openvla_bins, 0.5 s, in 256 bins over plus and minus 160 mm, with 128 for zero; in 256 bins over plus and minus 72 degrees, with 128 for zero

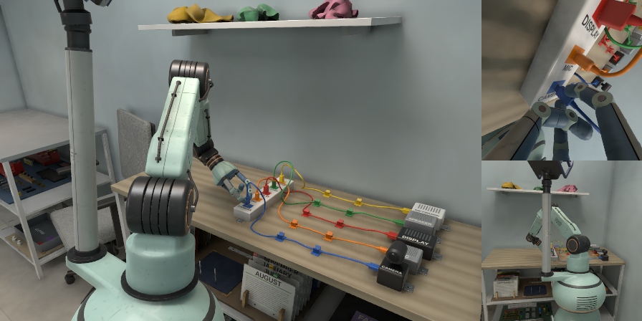R 14 130 1178, 63 74 -22, 47 -59 -66, 23, tips 0 29 103, 13 6 147, -14 6 148. Base. Camera 622, -3 -93 -37

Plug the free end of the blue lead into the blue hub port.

128 130 130 127 126 128 16 128 128 128 128 128 128 128 128 128 128 128 128
